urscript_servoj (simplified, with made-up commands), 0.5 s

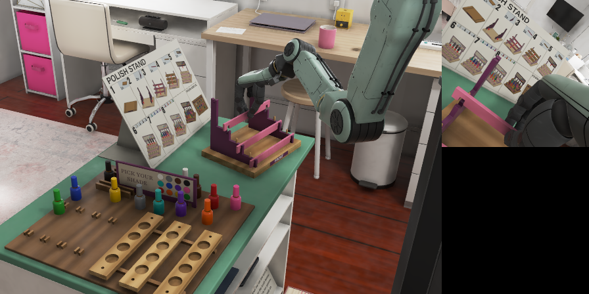R joints 78 12 91 27 -68 -40, 296 -539 133, 8 -9 -99, 75 -65 12, 1, tips 20 45 149, 31 66 150, 9 65 150, -13 51 67. Torso joints 706. Base. Camera 480 900 803, -6 -87 -48, -100 6 2
servoj([1.3695, 0.2116, 1.5909, 0.4629, -1.1850, -0.6962])
rq_move(252)
set_thumb([0.020, 0.045, 0.149])
set_index([0.031, 0.066, 0.150])
set_middle([0.009, 0.065, 0.150])
set_ring([-0.013, 0.051, 0.067])
set_torso([0.706])
set_base([0.000, 0.000, 0.0000])

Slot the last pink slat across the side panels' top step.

servoj([1.3705, 0.2083, 1.5515, 0.4739, -1.1473, -0.7205])
rq_move(255)
set_thumb([0.021, 0.058, 0.144])
set_index([0.030, 0.061, 0.148])
set_middle([0.008, 0.059, 0.147])
set_ring([-0.013, 0.051, 0.068])
set_base([0.000, 0.000, -0.0005])
